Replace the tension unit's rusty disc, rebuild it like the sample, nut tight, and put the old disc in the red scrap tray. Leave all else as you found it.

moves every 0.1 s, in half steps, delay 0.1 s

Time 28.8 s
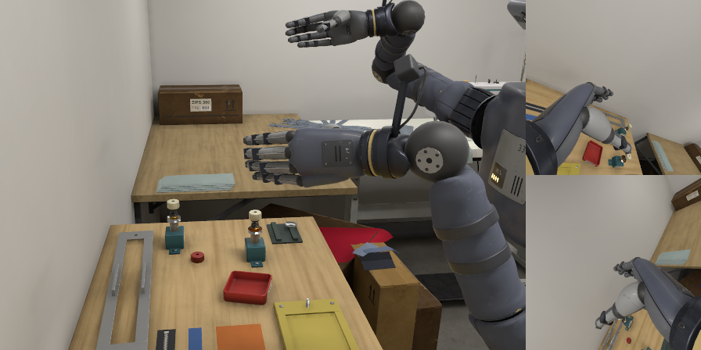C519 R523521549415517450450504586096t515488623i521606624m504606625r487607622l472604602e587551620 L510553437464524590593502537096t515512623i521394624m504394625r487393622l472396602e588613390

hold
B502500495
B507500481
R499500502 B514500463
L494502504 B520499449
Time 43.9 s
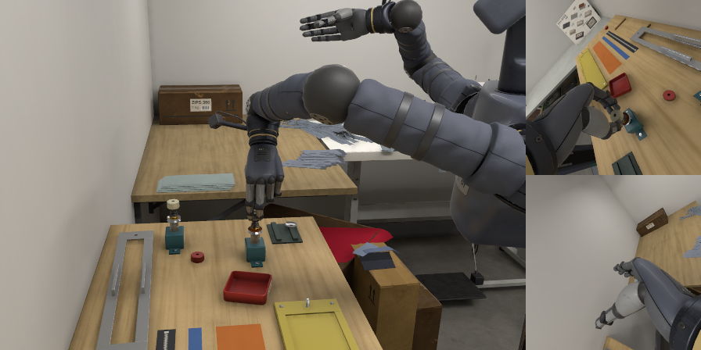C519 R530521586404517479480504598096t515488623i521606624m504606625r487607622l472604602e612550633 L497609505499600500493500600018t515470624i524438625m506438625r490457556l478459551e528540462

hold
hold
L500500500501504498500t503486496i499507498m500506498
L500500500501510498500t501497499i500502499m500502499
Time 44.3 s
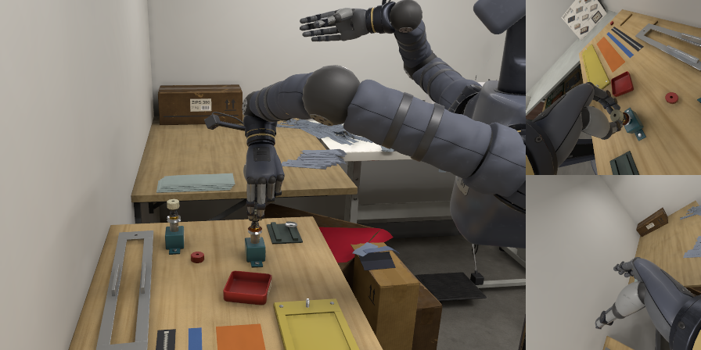C519 R530521586404517479480504598096t515488623i521606624m504606625r487607622l472604602e612550633 L497609505500600500493500600018t515471624i524438625m506438625r490457556l478459551e528541462

L500500500501528498500t500501500i500499500m500499500
L499500502500550500500t500502500i500498500m500498500
L499500502500576500500t500503500i500497500m500496500e506468470
L500500500501596498500t500504500i500496500m500496500
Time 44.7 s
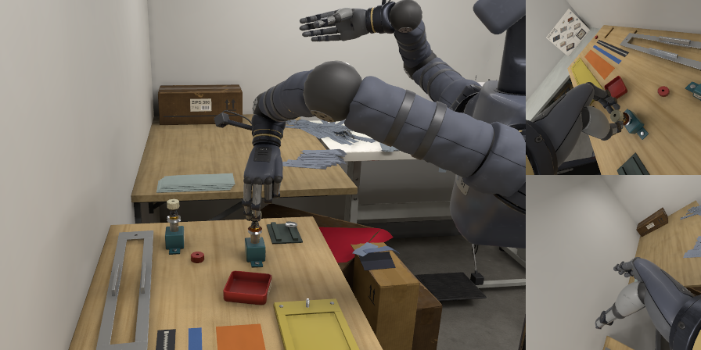C519 R529521586404517479480504598096t515488623i521606624m504606625r487607622l472604602e612550633 L497610505500600500530500595024t515473624i524435625m506435625r490457556l478459551e529536458

L503500499500604500500t500503500e507464437
L503500499502606501500t500501500m500498500r500502504l500500503
L501498498500606500500i500499500r500501503l500501503
L500498500500606500500r500502507l501502506e506490409
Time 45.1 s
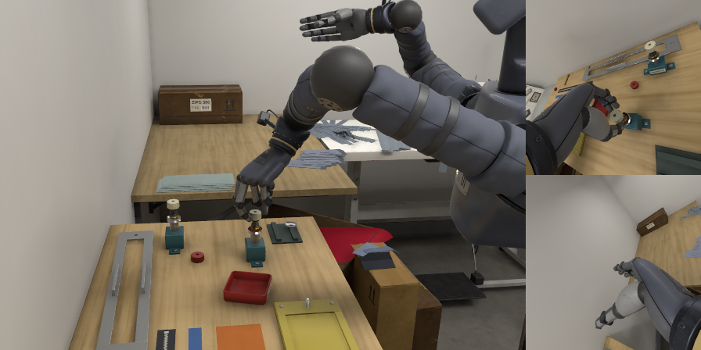C519 R530521586404517479480504598096t515488623i521606624m504606625r487607622l472604602e612551633 L497609505500600500590500544029t515476624i524432625m506431625r490458559l478459553e529531441

L500500500500606500500t500499500r500501504l500501503
L500500500500606500500r500500504l500500503e511512400
L501502498501604498500r500500502l500500502
L501500498501600498500r500500502e514518422
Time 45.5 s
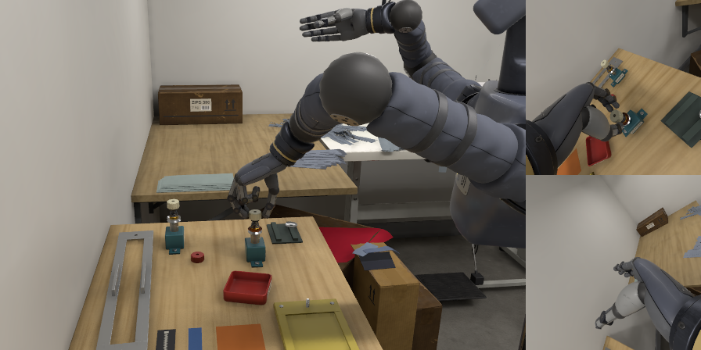C519 R530521586404517479480504598096t515488623i521606624m504606625r487607622l472604602e612551633 L497609505500600499593500464029t515475624i524432625m506431625r490459564l478460557e532533421

L498500499502586501500r500500502e514510446
L498500499502572501500r500500502l501500501
L498500499501566498500r500501501
L498500499501564498500e495534479
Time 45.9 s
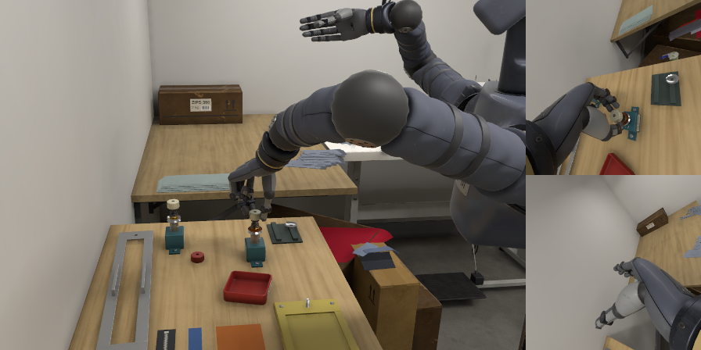C519 R530521586404517479480504598096t515488623i521606624m504606625r487607622l472604602e612551633 L498609505500600500557500418029t515475624i524432625m506431625r490459566l479460559e533537411

L498500499500562500500l500500501
L498500499499562502500
L498502499500564500500
L500502500500574500500e477560517
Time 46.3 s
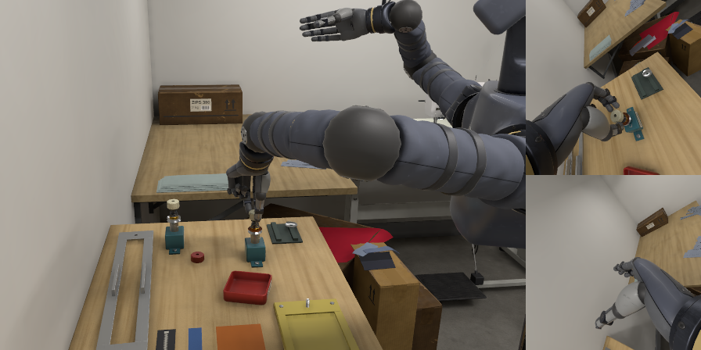C519 R530521586404517479480504598096t515488623i521606624m504606625r487607622l472604602e612551633 L497609505500600500513500401029t515475624i524432625m506431625r490460566l479460560e530549409

L500500500500586500500
L500500500500596500500e472544558
L502502501500604500500
L501500503500606500500e473524598
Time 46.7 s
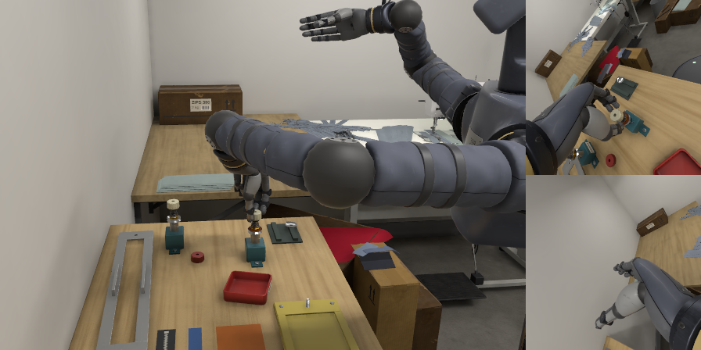C519 R530521586404517479480504598096t515488623i521606624m504606625r487607622l472604602e612550633 L497609505500600500445500416029t515475624i524432625m506431625r490460566l479460560e524559421

L500500500500608500500
L500500500499608502500e486502614
L500502500499606502500
L500500500497576501500
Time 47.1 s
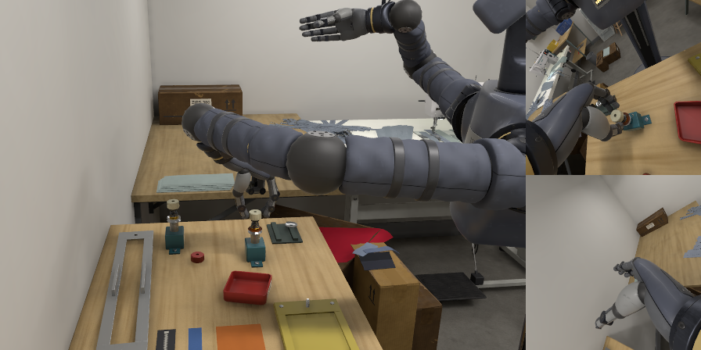C519 R529521586404517480480504598096t515488623i521606624m504606625r487607622l472604602e612550633 L497609505501600501402501483029t515475624i524432625m506431625r490460566l479460560e521561444

L500500500497532501500
hold
hold
hold
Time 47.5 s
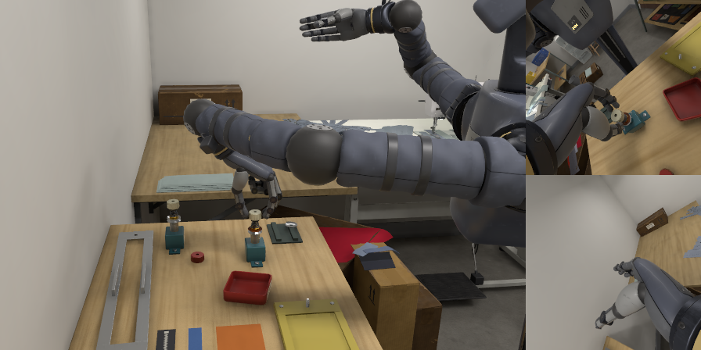C519 R530521586404517479480504598096t515488623i521606624m504606625r487607622l472604602e612550633 L497609505501600501400501497029t515475624i524432625m506431625r490460566l479460560e522561448

hold
Lt500495500i500505500m500505500
hold
Lt500495500i500505500m500505500
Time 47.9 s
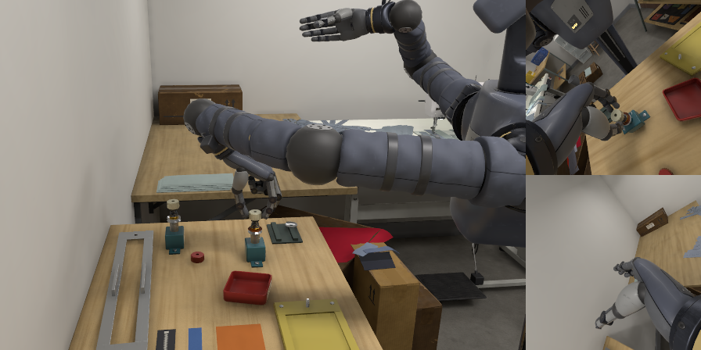C519 R530521586404517479480504598096t515488623i521606624m504606625r487607622l472604602e612550633 L497609505500600500400500497022t515473625i524435625m506435625r490460566l479460560e522561449

L501500498t500501500i499505500m500505500
Li499501500m500505500
Lt501493498i499503499m500502499
Lt502484496i499506498m500504497r500499498l500500498
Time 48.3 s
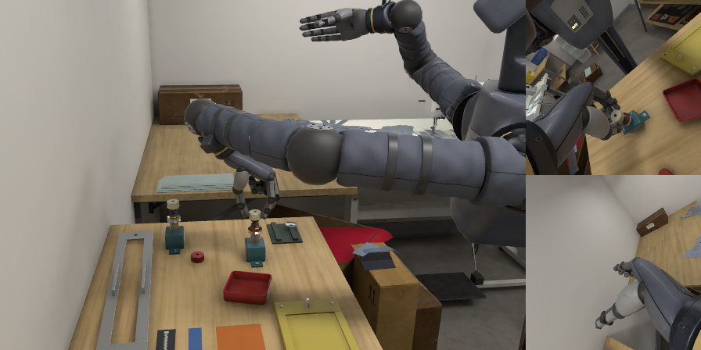C519 R530521586404517479480504598096t515488623i521606624m504606625r487607622l472604602e612550633 L497609505500600500400500497020t514473625i524437626m506438626r490460566l479460560e522561448

Lt503477493i499509497m500508496r500500497
Lt502477493i499510497m499509496r500500497l501500497
L500500500500496500500i498511496m499510496r500500497
L501500498500488500500r500500497l501499498
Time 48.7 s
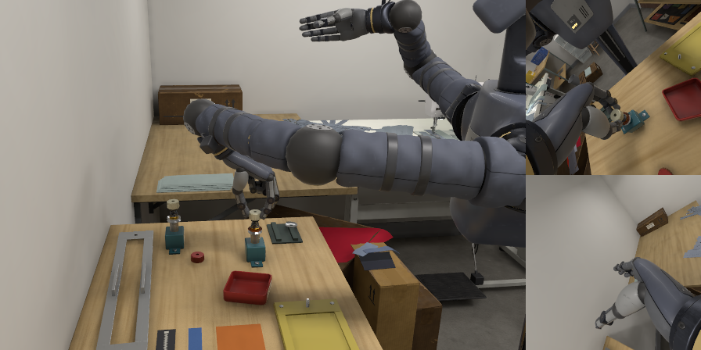C519 R530521586404517479480504598096t515488623i521606624m504606625r487607622l472604602e612550633 L497610505500600500400500495017t514470624i524438625m506438625r490460562l479460557e522561448

L503498499500474500500r500500497l500500498e498494476
L502498501500454500500t503479493r500500497l500500498
L500500500500426500500
L500500500500404500500m500509496r500499497l500499498e509498400
